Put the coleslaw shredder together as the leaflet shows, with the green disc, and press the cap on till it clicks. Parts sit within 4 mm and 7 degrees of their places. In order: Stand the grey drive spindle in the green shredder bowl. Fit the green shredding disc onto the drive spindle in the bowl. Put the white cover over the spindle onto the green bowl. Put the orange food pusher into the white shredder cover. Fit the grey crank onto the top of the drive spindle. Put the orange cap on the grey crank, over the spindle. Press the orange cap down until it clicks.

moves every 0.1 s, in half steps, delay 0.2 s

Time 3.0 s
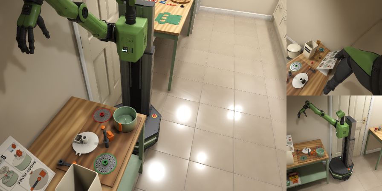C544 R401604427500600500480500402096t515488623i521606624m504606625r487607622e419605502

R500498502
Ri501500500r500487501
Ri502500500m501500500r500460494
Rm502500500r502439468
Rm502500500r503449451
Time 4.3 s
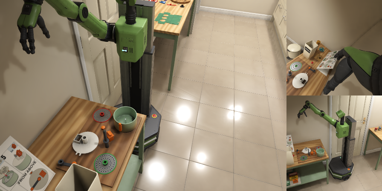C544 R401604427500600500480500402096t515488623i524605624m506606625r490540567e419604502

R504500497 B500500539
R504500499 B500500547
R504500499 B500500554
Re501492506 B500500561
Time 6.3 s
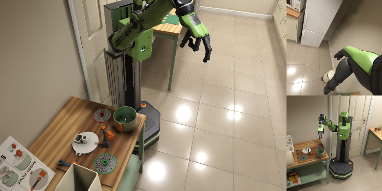C544 R552604420500600500567500426096t515488623i524605624m506606625r490540567e500603480

B500500525
B500500515
R496498499e503506495
hold
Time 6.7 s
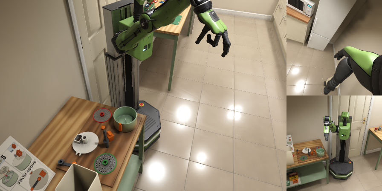C544 R568604428500600500575500434096t515488623i524605624m506606625r490540567e510604482

hold
hold
hold
R514522465495502495500t500504501i500493501m500496500
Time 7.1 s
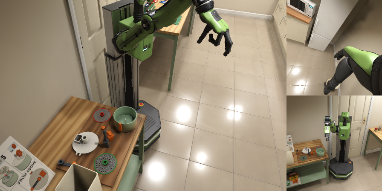C544 R569604429500600500575500434096t515488623i524605624m506606625r490540567e512605482

R525546428488502492500t500512501i500485501m500488500
R528560407486504490500t500511501i500486501m500488500
R524560408486506490500t500513500i500489500m500488500
R515560414486506490500t500512500i500489500m500488500
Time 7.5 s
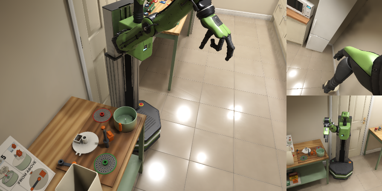C544 R571609422503600496575495434092t515492624i524598626m506602625r490540566e513609478

R509558417484508491500t500512500m500488500
R503562416484508491500t500506500i500496500m500495500
R501566414484508493500t500504500i500498500m500495500
R494568414482510493500t500507500i500496500r500500499
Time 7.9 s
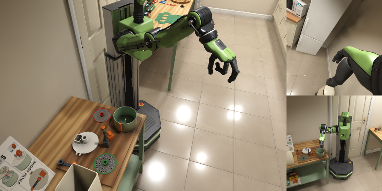C544 R575622402510598485571483432061t515508624i524583626m506586625r490540566e516623469

R487566419482510493500t500502500i500499500
R481568420483510495500t500508499i500496499m500496499
R475568421481510495500t500498500i500501500m501500500
R470568424481512495500m500501500
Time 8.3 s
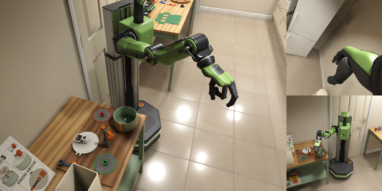C544 R574636384513595473565471430050t515515624i524579626m506581625r490540566e516638461

R464570427481512495500
R461568430479510498500i500501500
R455568433480510500500
R447566434478510500500
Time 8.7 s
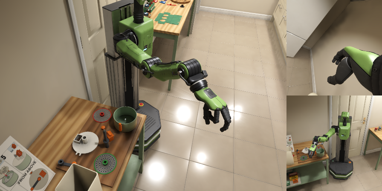C544 R568651366513590459558459429052t515513624i524580626m506581625r490540566e512653456

R442566440476510500500
R437566443476510502500
R433564447474508505500
R426560453472508505500
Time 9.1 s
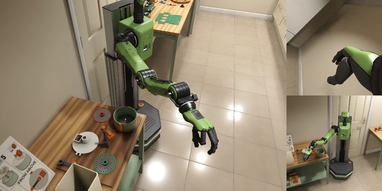C544 R557665352509582444553448433052t515513624i524580626m506581625r490540566e505668452

R421560456470508505500
R417558460469506508500
R415554467469504510500
R410550476468502512500
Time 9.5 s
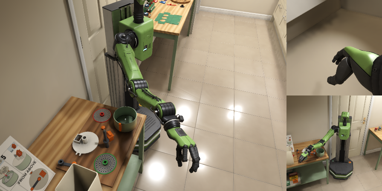C544 R541678340503569428551437441053t515513624i524581626m506581625r490540566e495683450

R410544484466498512500
R413538494466496514500
R417532501466492516500
R424526508467490518500
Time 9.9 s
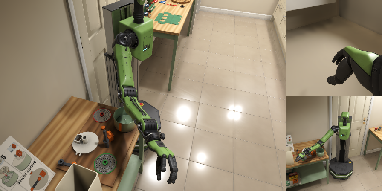C544 R522688334497550413556429457053t515513624i524581626m506581625r490540566e479695451

R437520514471488518500
R463512509484492511500
R486504503494498503500
R500500500
